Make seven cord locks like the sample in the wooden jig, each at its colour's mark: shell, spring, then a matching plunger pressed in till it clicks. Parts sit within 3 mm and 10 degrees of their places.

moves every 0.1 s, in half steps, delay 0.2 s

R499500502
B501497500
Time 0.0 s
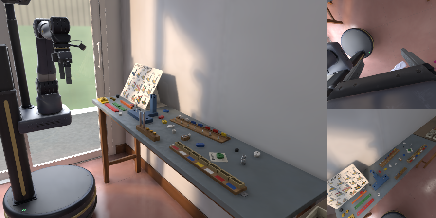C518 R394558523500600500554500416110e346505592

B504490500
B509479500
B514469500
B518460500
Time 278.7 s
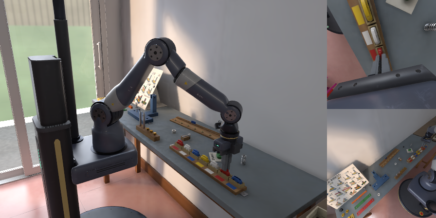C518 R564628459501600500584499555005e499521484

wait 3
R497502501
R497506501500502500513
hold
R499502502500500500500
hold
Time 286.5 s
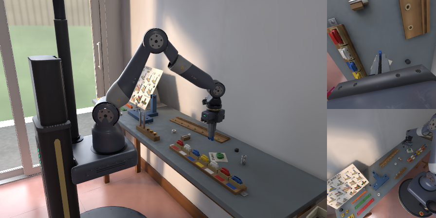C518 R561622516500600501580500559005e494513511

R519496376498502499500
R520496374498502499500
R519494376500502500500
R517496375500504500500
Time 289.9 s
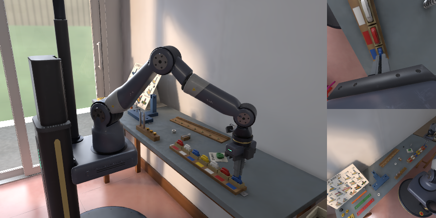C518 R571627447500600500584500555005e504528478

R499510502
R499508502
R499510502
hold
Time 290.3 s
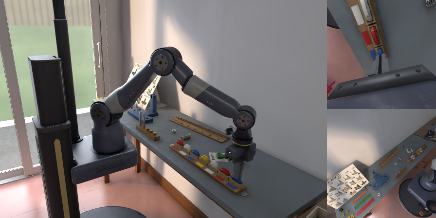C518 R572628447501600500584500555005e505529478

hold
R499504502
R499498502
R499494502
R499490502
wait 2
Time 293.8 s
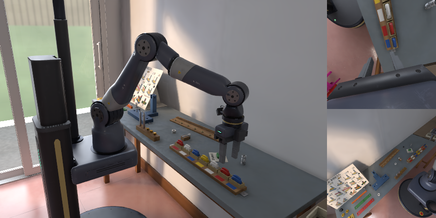C518 R559606439500600500584500554050e491517478

hold
hold
hold
hold
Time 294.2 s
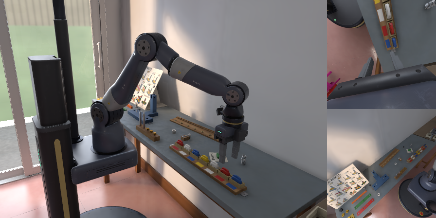C518 R559606439500600500584500554050e491517478

done
